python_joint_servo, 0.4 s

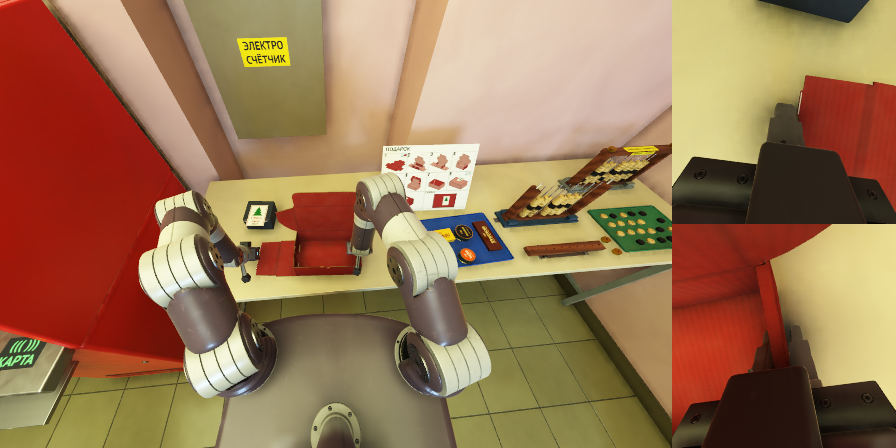R joints -19 57 20 102 27 -25 -10, 474 -92 25, 43 -5 -90, 2 -100 7, 16. L joints 28 47 44 86 -28 -30 1, 464 343 18, 54 2 -84, 2 -100 -1, 0. Torso joints 784. Base. Head 0 54. Camera 13 0 850, 58 0 -81, 0 -100 0
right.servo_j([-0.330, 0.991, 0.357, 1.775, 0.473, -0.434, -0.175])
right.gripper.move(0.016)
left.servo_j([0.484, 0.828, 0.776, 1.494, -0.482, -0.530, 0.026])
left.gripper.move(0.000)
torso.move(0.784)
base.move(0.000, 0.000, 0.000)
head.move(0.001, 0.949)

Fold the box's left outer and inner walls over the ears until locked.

right.servo_j([-0.338, 1.008, 0.354, 1.768, 0.508, -0.455, -0.205])
right.gripper.move(0.010)
left.servo_j([0.452, 0.819, 0.787, 1.500, -0.443, -0.530, 0.019])
torso.move(0.783)
